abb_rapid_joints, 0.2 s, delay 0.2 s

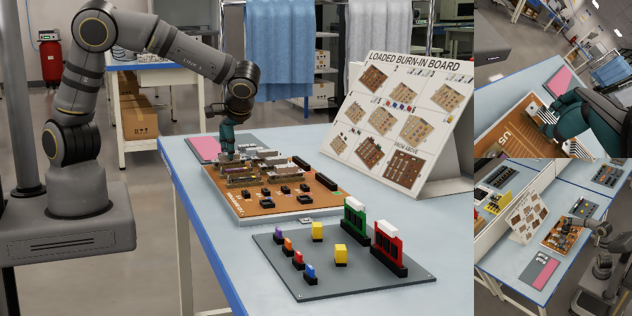R joints 59 18 48 107 25 71 -112, 410 -1 852, 0 2 -100, 0 100 2, 18, tips 13 25 104, 18 55 105, 3 55 105. Torso joints 395. Base. Camera 119 -1230 1185, 24 94 -26, 97 -25 -3
MoveAbsJ [59.0,18.4,48.1,106.7,25.0,70.7,-111.9], vmax, fine, tool0;
g_MoveTo 17.8;
Set_thumb [13.3,24.5,104.1];
Set_index [18.1,54.7,105.0];
Set_middle [3.4,55.1,105.1];
Set_torso [395.0];
Set_base [0.0,0.0,0.0];

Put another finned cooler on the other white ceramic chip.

MoveAbsJ [58.5,19.3,47.8,107.3,24.6,69.4,-112.1], vmax, fine, tool0;
g_MoveTo 1.9;
Set_thumb [17.5,59.5,86.1];
Set_index [17.1,30.7,94.0];
Set_middle [3.4,41.0,99.0];
